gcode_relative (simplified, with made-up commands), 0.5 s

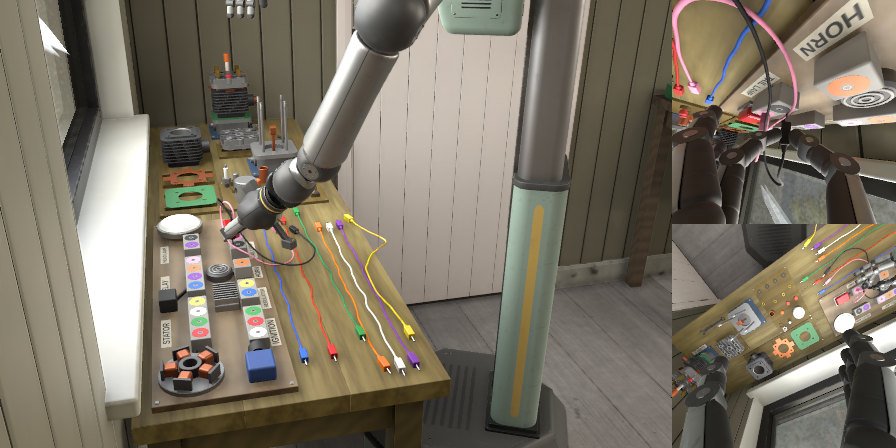R 546 40 454, 0 0 -100, 0 100 0, 126, tips 0 -75 145, 23 74 147, 0 74 147, -23 74 147. L 474 399 74, 66 -37 -65, 44 90 -6, 6, tips 0 14 144, 23 -76 146, 0 -9 147, -23 -76 145. Base. Camera -32 1587 686, 22 -88 -43, -97 -24 -1

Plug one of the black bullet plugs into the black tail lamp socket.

T2 G91 G1 X-7.7 Y-7.2 Z4.1 A0.0 B0.0 C0.0 S0.0
